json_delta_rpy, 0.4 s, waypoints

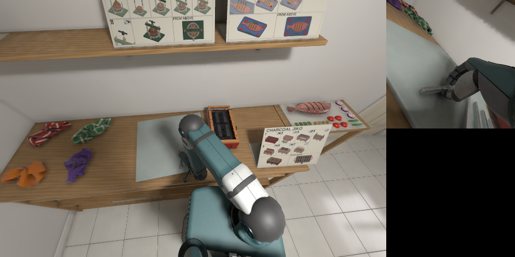R 391 306 32, 32 27 -91, 68 60 42, 22, tips 14 29 124, 21 66 125, 4 65 126. Base. Head 7 55. Camera 11 181 953, 57 7 -82, 12 -99 0

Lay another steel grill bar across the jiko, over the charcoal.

{"arm": {"position": {"x": 10.9, "y": 55.2, "z": -0.3}, "rotation": {"roll": 0.4, "pitch": 0.1, "yaw": 3.8}, "grip": 0.23, "thumb": {"thumb_x": 2.0, "thumb_y": -1.0, "thumb_z": 0.8}, "index": {"index_x": 0.0, "index_y": -0.5, "index_z": 0.0}, "middle": {"middle_x": 0.0, "middle_y": -0.4, "middle_z": 0.0}}}
